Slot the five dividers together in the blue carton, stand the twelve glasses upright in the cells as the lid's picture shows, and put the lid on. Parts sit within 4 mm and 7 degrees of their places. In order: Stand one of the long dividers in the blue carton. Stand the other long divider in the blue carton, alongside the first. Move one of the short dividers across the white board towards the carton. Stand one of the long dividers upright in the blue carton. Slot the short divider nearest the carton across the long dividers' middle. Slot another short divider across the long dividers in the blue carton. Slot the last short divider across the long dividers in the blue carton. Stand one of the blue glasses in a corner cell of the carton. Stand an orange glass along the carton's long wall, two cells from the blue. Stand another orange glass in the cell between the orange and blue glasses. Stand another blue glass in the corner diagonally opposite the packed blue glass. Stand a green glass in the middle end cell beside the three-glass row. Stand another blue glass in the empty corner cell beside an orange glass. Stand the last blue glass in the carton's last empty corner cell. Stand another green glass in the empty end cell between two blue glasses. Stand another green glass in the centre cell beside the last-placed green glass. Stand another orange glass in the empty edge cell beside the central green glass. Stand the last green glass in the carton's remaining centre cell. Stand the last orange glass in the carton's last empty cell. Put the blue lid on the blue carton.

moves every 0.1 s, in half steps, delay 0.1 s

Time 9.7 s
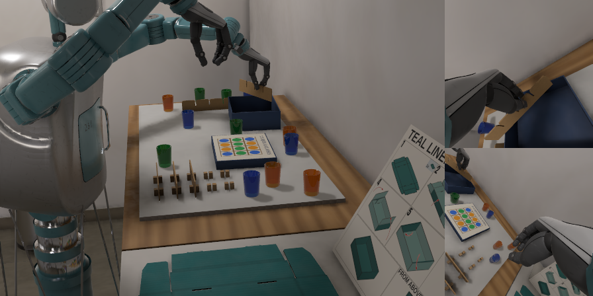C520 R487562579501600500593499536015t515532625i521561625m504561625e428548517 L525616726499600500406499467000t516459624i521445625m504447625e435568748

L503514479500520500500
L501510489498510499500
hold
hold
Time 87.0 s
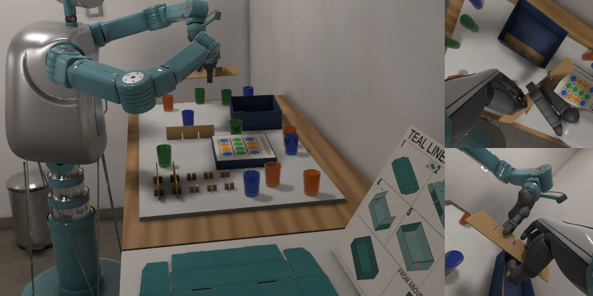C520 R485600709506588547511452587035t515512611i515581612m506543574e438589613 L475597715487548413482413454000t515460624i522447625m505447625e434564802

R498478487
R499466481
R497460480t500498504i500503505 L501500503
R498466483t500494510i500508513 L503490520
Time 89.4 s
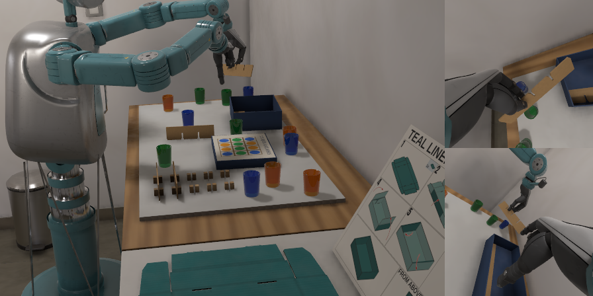C520 R501604722518597519537476590072t515487623i515606624m506543574e450577633 L502609786479595477415471455000t515460624i522447625m505447625e425563820

R556560572476532502500 L474502550518524480500
R553562569477530503500 L474502547518524480500e449500559
R549564560480526503500 L475502545516524479500t502488496i499506498e449502554
R531562538487518502500 L479502538514520483500e454504545
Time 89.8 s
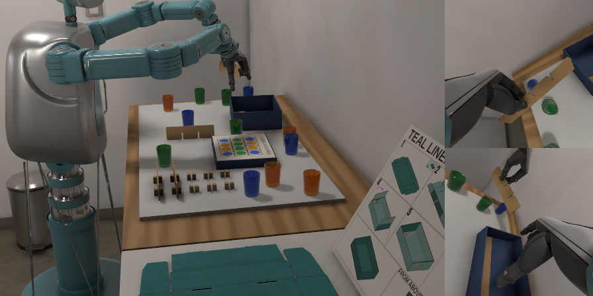C520 R511615735517599501554490584072t515487623i515606624m506543574e454576652 L498609795490599492407488466000t515460624i522447625m505447625e417563830

R514554519493510501500 L484502528510514487500e466506532
R506532506 L492500514504508493500
R503510502
hold
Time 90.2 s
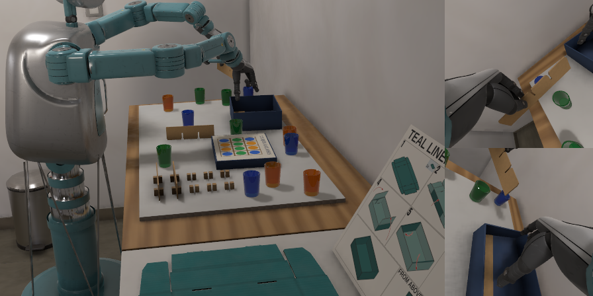C520 R515625740516598493561496579072t515487623i515606624m506543574e455579663 L495609802500600500403500477000t516459624i521446625m505447625e410564837

hold
hold
hold
hold
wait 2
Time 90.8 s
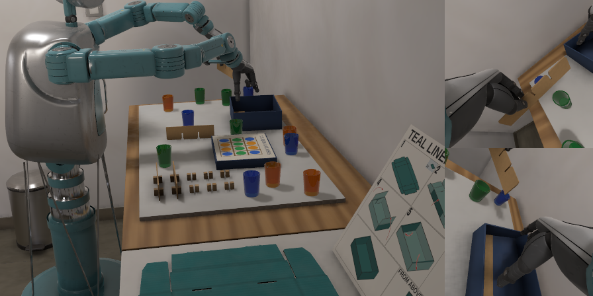C520 R515626740516598493561496579072t515487623i515606624m506543574e455579663 L495609802500600500403499477000t516459624i521446625m505447625e410564837

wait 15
Lt500489496i499508497
hold
hold
hold
hold
hold
hold
hold
hold
hold
hold
hold
hold
hold
hold
R500504500
R500520500
R500540500
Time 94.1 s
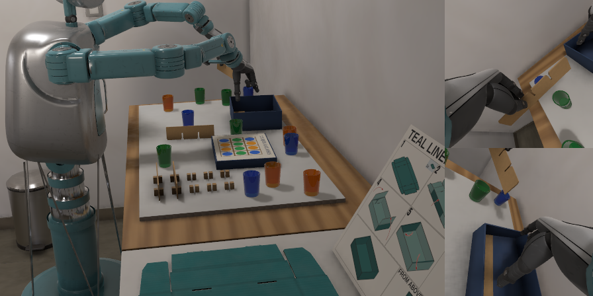C520 R515626740516598493561496579072t515487623i515606624m506543574e455580663 L495609802500600500403499477000t516460624i521446625m505447625e410564837

R500554500e499522502
R500558500e500522504
R500550500
R500536500
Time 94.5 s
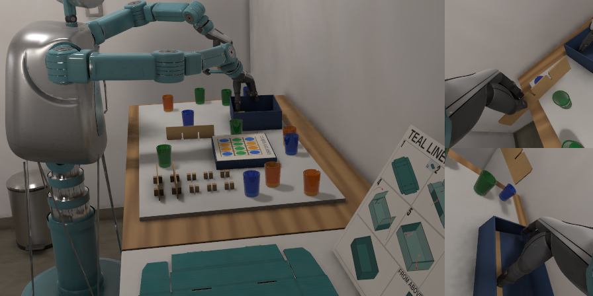C520 R515637740516598493561496579072t515487623i515605624m506543574e455585663 L495609802500600500403499477000t516460624i521446625m505447625e410564837

R500526500
R500522500
R500514500
hold
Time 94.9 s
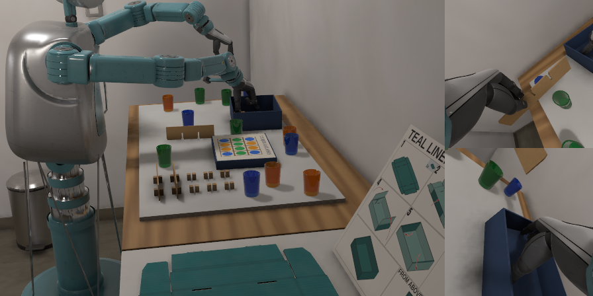C520 R515643740516598493561496579072t515487623i515605624m506543574e454587664 L495609802500600500403499477000t516460624i521446625m505447625e410564837

hold
Rt500501500
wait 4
R504500500
R509500500
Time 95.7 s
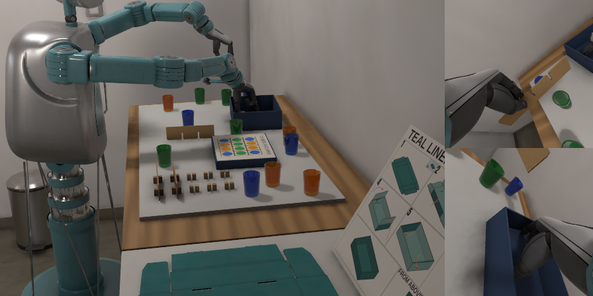C520 R515643740516598492561496579072t515487622i515605624m506543574e454587664 L495609802500600500403499477000t516460624i521446625m505447625e410564837

R511502501t500501500
R515502502t500502500
R518500501
R518502501t500502500 Lt499489496
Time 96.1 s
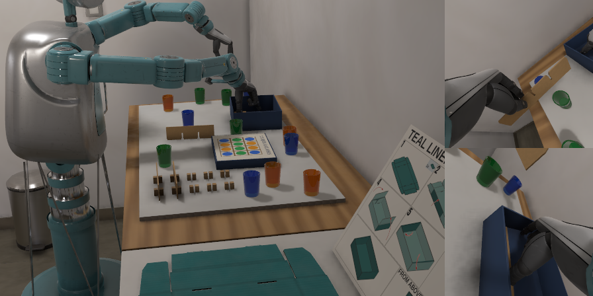C520 R518643740516598493561496579072t515488622i515605624m506543574e454588667 L495609802500600500403499477000t516460624i521446625m505447625e410564837

R518502501t501503501
R516502500t501505501
R518502501
R518502501
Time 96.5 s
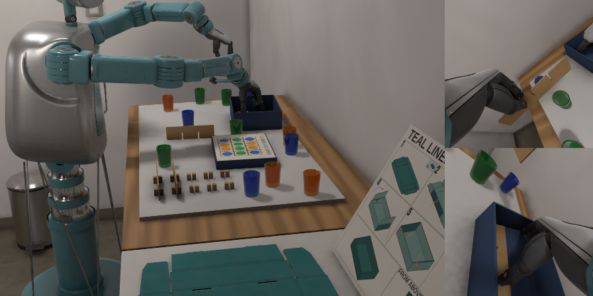C520 R521642740516598492561496579071t515489622i515605624m506543574e454588669 L495609802500600500403499477000t515459624i521446625m505447625e410564837

R518502501
R518502501
R515502502
R511502501
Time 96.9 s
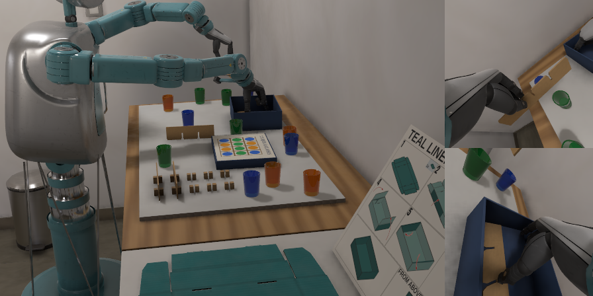C520 R525642740515599492561496579069t516491623i515605624m506543574e453589674 L495609802500600500403499477000t515459624i521446625m505447625e410564837

R507502499
Rt499502501
hold
hold
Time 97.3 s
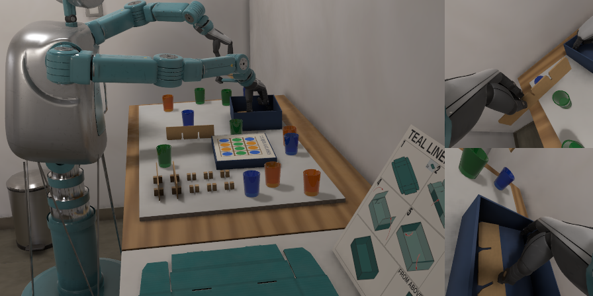C520 R526642740516598492561496579068t516492623i515605624m506543574e453589675 L495609802500600500403499477000t515459624i521446625m505447625e410564837

Rt499502500
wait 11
Rt500502501
hold
hold
hold
Rt500501500
Rt500500499
hold
Rt500501500
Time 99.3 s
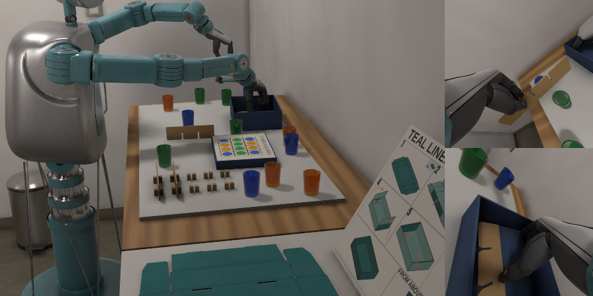C520 R526642740516598492561496579067t516492623i515605624m506543574e453589675 L495609802500600500403499477000t515459624i521446625m505447625e410564837

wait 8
Rt501501500
hold
hold
hold
hold
hold
hold
R496498500502506501500
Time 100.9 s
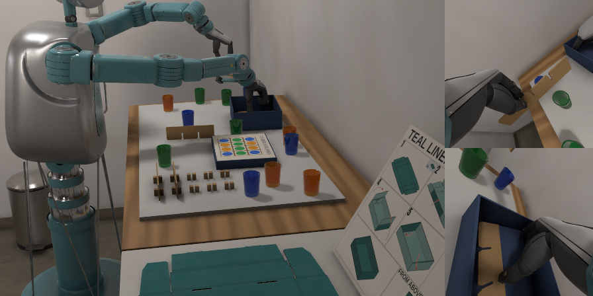C520 R526642740516598492561496579068t516492623i515605624m506543574e453589675 L495609802500600500403499477000t515459624i521446625m505447625e410564837

R488492500503512504500
R482492499504516505500t500500501
R479496500504518505500t499497501
R477500501504520505500t499496500
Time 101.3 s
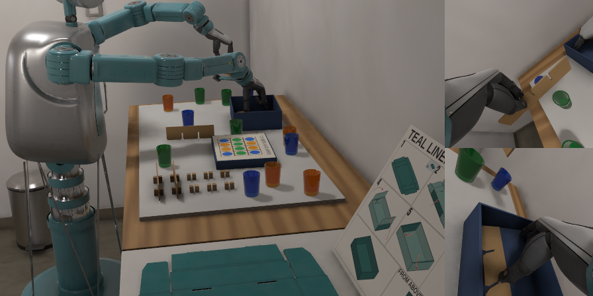C520 R523641740513599493568497573067t516492623i515605624m506543574e453588673 L495609802500600500403499477000t515459624i521446625m505447625e410564837

R478502499506520506500t499496499
R478502499506518506500
R482502499504516505500t500499500
R488506500
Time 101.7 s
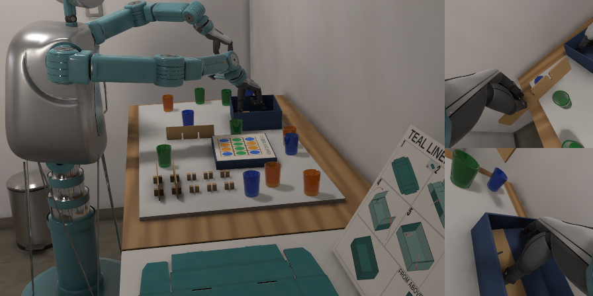C520 R518642740508600495578497563072t515488623i515605624m506543574e454587668 L495609802500600500403499477000t515459624i521446625m505447625e410564837

R497512501
R504510500
R512504500
R518500501
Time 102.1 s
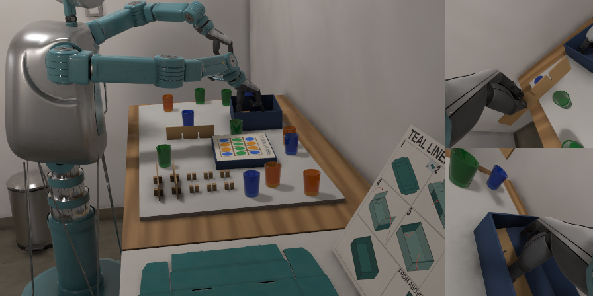C520 R519643740507600495579497561072t515487623i515605624m506543574e454588669 L495609802500600500403499477000t515459624i521446625m505447625e410564837

R522500501
R522500501
R518500501t500503501i500492502
R511490497500504500500t500508502i500486502
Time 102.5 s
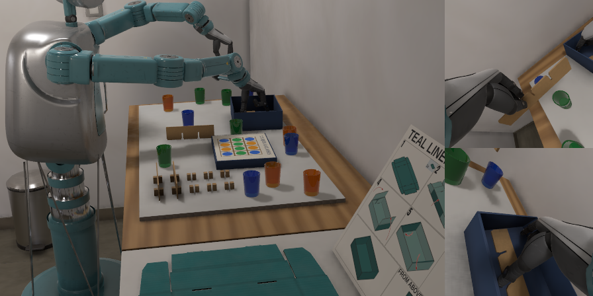C520 R523643740507600495579497561071t515488623i515604624m506543574e453588673 L495609802500600500403499477000t515459624i521446625m505447625e410564837

R503480495502508501500t500512501i500484497
R497484489502514501500t500511501i500488494
R495494484502518501500t500510499i500489487
R496502482502520501500t500509494i500496493e504490484
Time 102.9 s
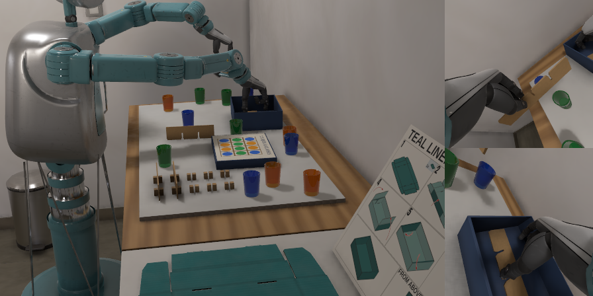C520 R523641739506600496583497555050t516500625i516586621m506543574e454587672 L495609802500600500403499477000t515459624i521446625m505447625e410564837

R496502482501520503500t500511487i500496493
R495502484501520503500t501510488i499500500
R496500482502522501500t500506499i500495497m500500498
R496502482502522501500t499499499i500498495m500501500
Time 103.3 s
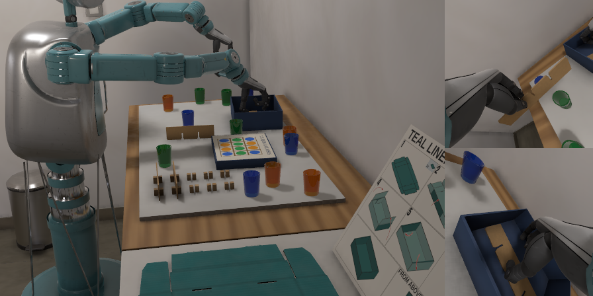C520 R522641735504600496591498542035t516513613i515582614m506543574e454585669 L495609802500600500403499477000t515459624i521446625m505447625e410564837

R495502484503520502500t499500497i500501500m500500501
R495502484503520504500t499502496i500501503m500500499
R495502481501520503500t499500497i500500499m500500501
R495502481502520501500t500499501i500499499
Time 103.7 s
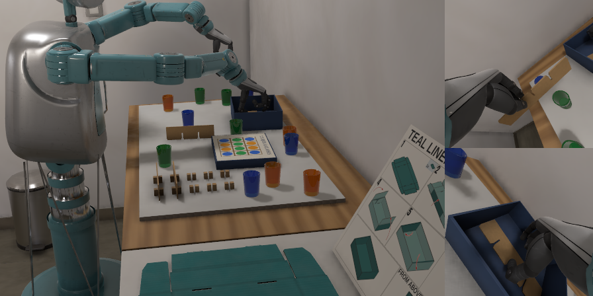C520 R521641731502600498596499528033t515514612i515581614m506544573e454585666 L495609802500600500403499477000t515459624i521446625m505447625e410564837

R496502482502520501500t500501501i500497498m500500499
R496502482503520502500t500501497i500500498m500500501
R495502484503520502500t500501499i500499499m500500499
R495502484502520501500t500503499i500498499m500500497
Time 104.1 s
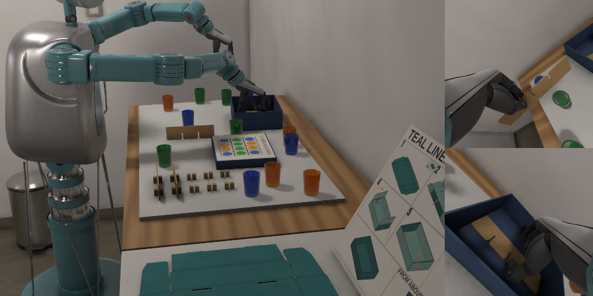C520 R520642727501600500599499511032t515515611i515578610m506544574e455585663 L495609802500600500403499477000t515459624i521446625m505447625e410564837

R496500486502518501500t500500498i500501499m500500501
R498500492t500501499i500499499m500500501
Rt500502499i500498499m500500498
Rt501499499i500501500m500500501
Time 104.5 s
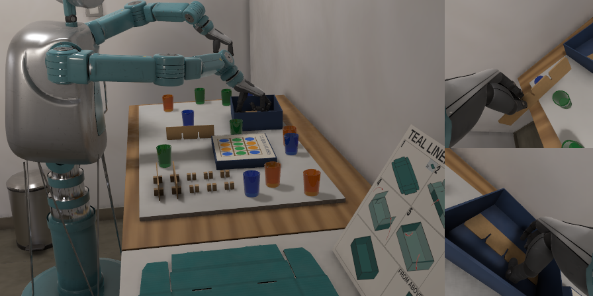C520 R519642725501600500600499503031t515515610i516578609m506544574e455585663 L495609802500600500403499477000t515459624i521446625m505447625e410564837

Rm500500501
hold
R498506499t500499499
R497518496e501502498
R498526495
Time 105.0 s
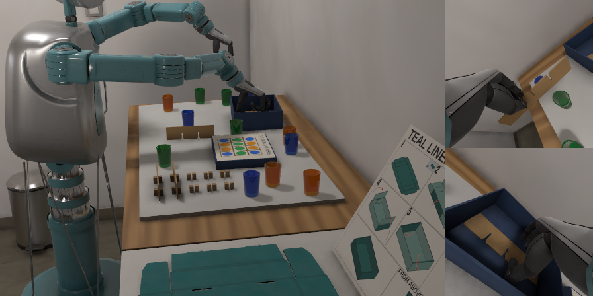C520 R519642725500600500600499504032t516515609i516579609m506544574e455585662 L495609802500600500403499477000t515459624i521446625m505447625e410564837

R499524497
R500518500
hold
hold
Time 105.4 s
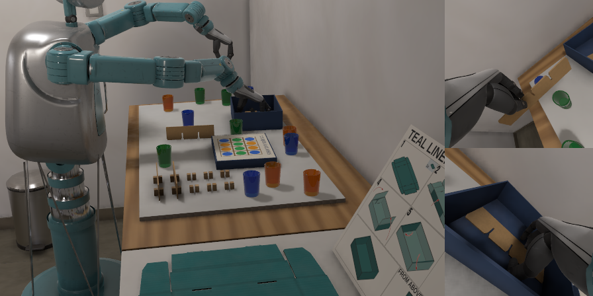C520 R519647725500600500600500504032t516515608i516579609m506544574e455587662 L495609802500600500403499477000t515459624i521446625m505447625e410564837

R500500500499500502500
hold
hold
hold
